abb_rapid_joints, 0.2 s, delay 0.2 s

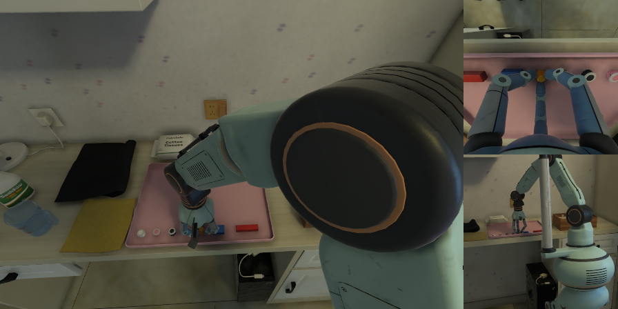R joints -38 22 110 -10 41 -15, 340 281 25, -1 0 -100, 50 86 -1, 18, tips 0 -17 146, 14 8 147, -15 9 147. Torso joints 208. Base. Head -3 46. Camera 57 206 617, 70 -3 -72, -5 -100 0
MoveAbsJ [-38.0,21.8,109.9,-9.5,40.9,-14.9], vmax, fine, tool0;
g_MoveTo 17.6;
Set_thumb [0.0,-16.8,146.3];
Set_index [14.2,8.2,147.0];
Set_middle [-15.0,8.7,146.6];
Set_torso [207.7];
Set_base [0.0,0.0,0.0];
Set_head [-2.8,45.7];

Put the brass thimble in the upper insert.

MoveAbsJ [-38.1,21.9,109.9,-9.6,40.8,-14.8], vmax, fine, tool0;
g_MoveTo 0.0;
Set_thumb [0.0,-13.5,146.4];
Set_index [9.3,5.3,146.5];
Set_middle [-10.2,6.2,146.5];
Set_base [0.0,0.1,0.0];
